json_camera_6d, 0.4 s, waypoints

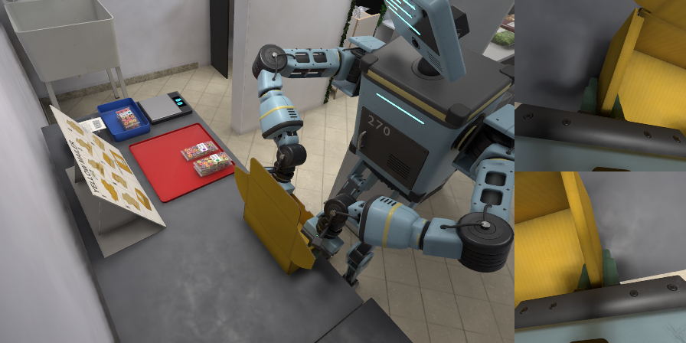R 30 112 1077, -36 77 52, -55 -63 55, 9. L 150 261 948, -35 78 51, -64 -60 48, 11. Base. Camera 1734, 9 -69 -72
{"right": {"position": [0.030, 0.112, 1.077], "rotation": [-0.751, 0.093, -0.653, -0.553, -0.628, 0.547], "gripper": 0.009}, "left": {"position": [0.150, 0.261, 0.948], "rotation": [-0.680, 0.164, -0.715, -0.644, -0.600, 0.475], "gripper": 0.011}, "base": [0.000, 0.000, 0.000]}

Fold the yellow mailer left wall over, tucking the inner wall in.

{"right": {"position": [0.028, 0.111, 1.081], "rotation": [-0.757, 0.082, -0.649, -0.542, -0.635, 0.551], "gripper": 0.003}, "left": {"position": [0.152, 0.266, 0.947], "rotation": [-0.673, 0.169, -0.720, -0.659, -0.580, 0.479], "gripper": 0.002}, "base": [0.021, 0.000, 0.000]}
